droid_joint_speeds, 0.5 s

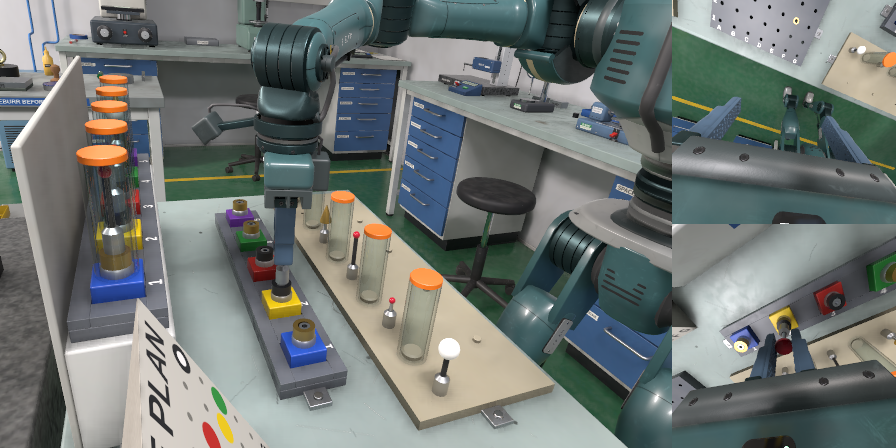R joints 89 19 -100 62 -86 81 -116, 583 -130 954, 0 0 -100, -38 -92 0, 20. L joints -25 130 41 116 126 -82 47, 370 251 1159, 0 0 -100, 0 -100 0, 110. Torso joints 440. Base. Camera 794 304 1213, -49 -76 -42, -86 51 8

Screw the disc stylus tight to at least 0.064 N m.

[0.00, 0.00, -0.01, 0.00, 0.01, -0.01, 2.06, 0.84, 0.00, 0.00, 0.00, 0.00, 0.00, 0.00, 0.00, 0.00, 0.000, 0.000, 0.000, 0.000]
